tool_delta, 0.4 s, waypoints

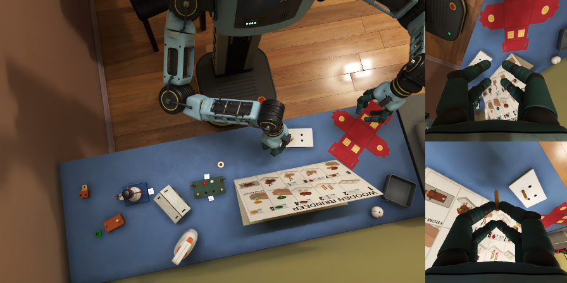R 224 993 167, 27 93 -24, 65 0 76, 3, tips 19 -7 131, 19 12 131, -19 6 130, -19 -6 130. L 493 901 262, -18 96 -20, 68 -3 -74, 17, tips 18 17 131, 19 -16 131, -19 -17 131, -19 16 131. Base. Camera 1869, 0 98 18, 100 0 0

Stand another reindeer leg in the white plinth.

R483589538505499514497t500510496i500484493m500490495r500510495 L500500500500500500499i500500500m500500500r500501500 B500500500
